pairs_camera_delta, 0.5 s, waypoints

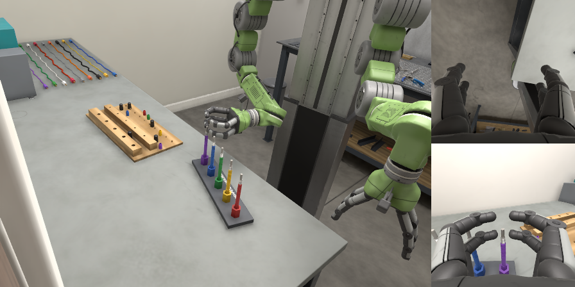R -32 -63 1008, -92 14 -36, -38 -53 76, 19, tips 18 -18 130, 18 17 130, -18 17 131, -18 -17 131. L 338 184 678, -8 84 54, -76 -40 51, 126, tips 18 74 147, 18 -74 147, -18 -74 147, -18 74 147. Base. Camera 670, 8 -84 -54

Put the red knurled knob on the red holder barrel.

R: position x=+2 y=-23 z=-14 rotation rx=+0.3 ry=+0.4 rz=-0.5 grip=+1 thumb thumb_x=+0 thumb_y=+0 thumb_z=+0 index index_x=+0 index_y=+1 index_z=+0 middle middle_x=+0 middle_y=+0 middle_z=+0 ring ring_x=+0 ring_y=-1 ring_z=+0 | L: position x=+0 y=+0 z=+0 rotation rx=+0.0 ry=+0.0 rz=-0.1 | base forward=+0 left=+0 turn_left=+0.0
